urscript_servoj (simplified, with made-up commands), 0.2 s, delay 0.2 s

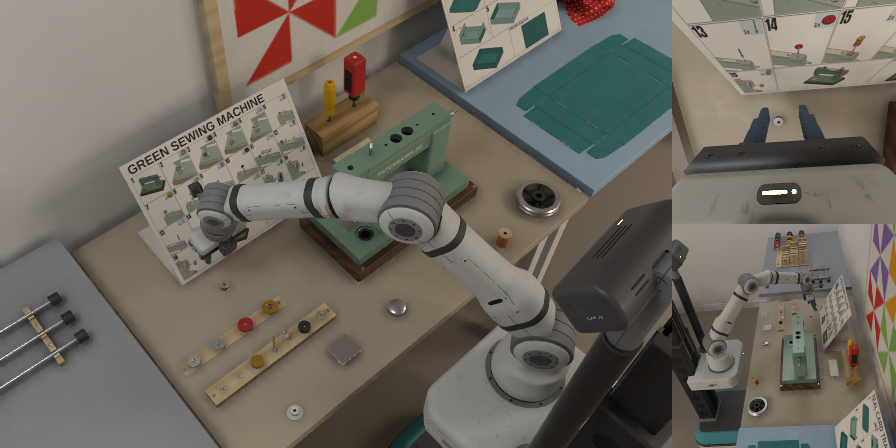R joints -32 39 74 -11 54 39, 658 340 868, 26 -1 -96, -1 -100 1, 42. Torso joints 342. Base. Camera -146 721 2079, 45 -41 -79, -67 -75 0
servoj([-0.5669, 0.6886, 1.2911, -0.1875, 0.9489, 0.6724])
rq_move(158)
set_torso([0.342])
set_base([0.000, 0.000, 0.0000])

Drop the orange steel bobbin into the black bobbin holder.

servoj([-0.5708, 0.7555, 1.1711, -0.1733, 1.0053, 0.6542])
